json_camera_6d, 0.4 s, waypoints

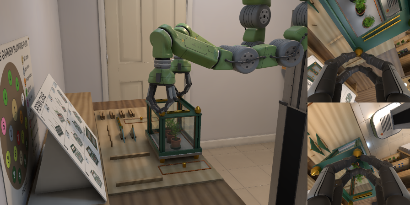R 114 -41 1326, 0 98 19, 99 4 -17, 7, tips 17 -12 145, 18 11 145, -18 5 144, -18 -5 144. L 25 24 1093, -3 98 20, 95 10 -31, 10, tips 18 12 145, 18 -14 147, -18 -5 143, -18 6 143. Base. Camera 550, -1 -96 -27
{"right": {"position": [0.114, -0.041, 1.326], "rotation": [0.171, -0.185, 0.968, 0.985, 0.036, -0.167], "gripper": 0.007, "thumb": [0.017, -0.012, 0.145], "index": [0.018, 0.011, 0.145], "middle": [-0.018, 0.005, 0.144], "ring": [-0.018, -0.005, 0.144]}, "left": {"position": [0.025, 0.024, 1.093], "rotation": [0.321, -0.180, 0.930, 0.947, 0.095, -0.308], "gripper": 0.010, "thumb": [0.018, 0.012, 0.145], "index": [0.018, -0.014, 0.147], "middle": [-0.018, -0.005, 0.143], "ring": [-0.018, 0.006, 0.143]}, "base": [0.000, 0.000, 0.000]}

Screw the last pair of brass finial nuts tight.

{"right": {"position": [0.101, -0.040, 1.341], "rotation": [0.884, -0.055, 0.463, 0.462, 0.242, -0.853], "gripper": 0.000, "thumb": [0.019, 0.005, 0.136], "index": [0.018, -0.014, 0.132], "middle": [-0.018, -0.017, 0.130], "ring": [-0.018, 0.017, 0.131]}, "left": {"position": [0.014, 0.024, 1.107], "rotation": [0.943, -0.005, 0.332, 0.321, 0.259, -0.911], "gripper": 0.000, "thumb": [0.018, -0.005, 0.138], "index": [0.018, 0.013, 0.134], "middle": [-0.018, 0.012, 0.135], "ring": [-0.018, -0.010, 0.135]}, "base": [0.000, 0.000, -0.001]}
